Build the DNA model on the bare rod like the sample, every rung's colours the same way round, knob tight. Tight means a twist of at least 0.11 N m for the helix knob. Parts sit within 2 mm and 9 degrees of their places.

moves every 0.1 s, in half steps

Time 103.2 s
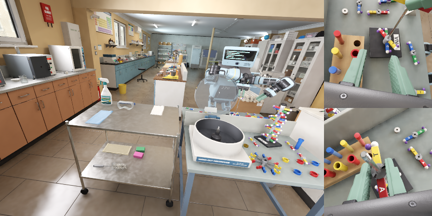C523 R700598565475574437407500536023e637541601 L728593547436574519527499596036e816559591

R502614498e511560478
R502614498e511562480
R501612496e512564482
R501610496e514564486
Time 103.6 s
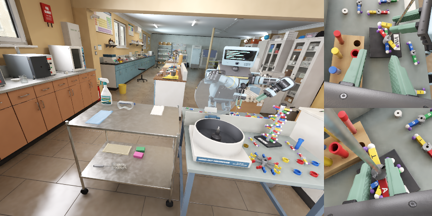C523 R700622564476574437407500536023e639554597 L728593547436574519527499596036e816559591

R502590498498500500500
R502570500
R502546500
R502530500
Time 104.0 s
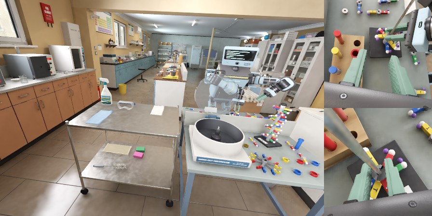C523 R700635564476573437407500536021e642564596 L728593547436574519527499596036e816559591

R502518500
R502508500
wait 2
R502502500
R502496500502502498500
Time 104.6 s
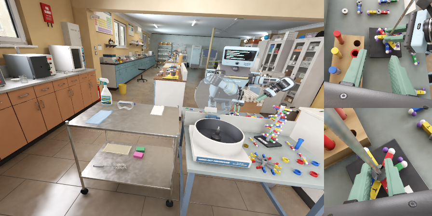C523 R700636565475573436407500536021e642565595 L728593547436574519527499596036e816559591

R500496500502514498500
R500496500502528500500
R500496502500534500500e536506495
R500496502500536500500
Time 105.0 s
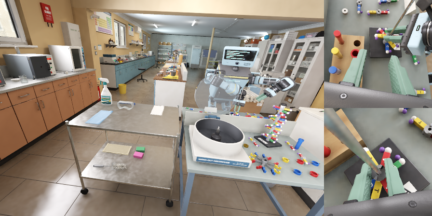C523 R699636565465574442414500551021e646567595 L728593547436574519527499596036e816559591

R500498502500534500500
R500498502500532498500e532502498
R502500502500520498500e526486498
R502502500500508498500
